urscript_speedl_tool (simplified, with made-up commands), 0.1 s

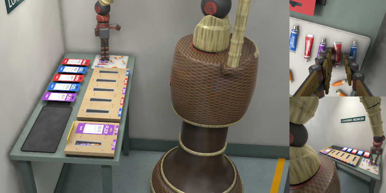R -201 848 1709, 0 100 -1, -23 1 97, 23. Camera 871, 2 54 84, 100 -3 0

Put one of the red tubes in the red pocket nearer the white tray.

speedl(in_tool([0.000, 0.000, 0.000, 0.00, 0.00, 0.00]), a=5)
rq_move(230)
